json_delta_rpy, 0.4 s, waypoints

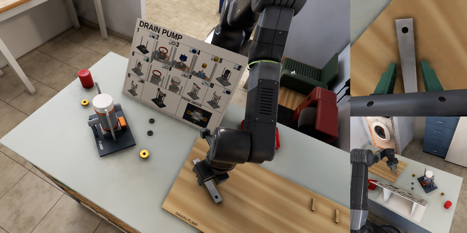R 694 185 25, 0 0 -100, -81 59 0, 40. Base. Camera 962 153 646, -55 -22 -80, -48 88 9

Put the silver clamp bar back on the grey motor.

{"arm": {"position": {"x": 0.5, "y": -0.1, "z": -4.0}, "rotation": {"roll": 0.1, "pitch": 0.0, "yaw": 0.0}}}
